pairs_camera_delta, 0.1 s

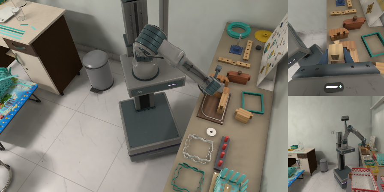R 372 -59 1244, 33 -6 94, 91 29 -30, 43. Base. Camera 1104, -6 -61 -79

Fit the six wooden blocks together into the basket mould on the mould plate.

position x=+1 y=+4 z=+5 rotation rx=-0.1 ry=+0.0 rz=+0.0 grip=-10 | base forward=+0 left=+0 turn_left=+0.0
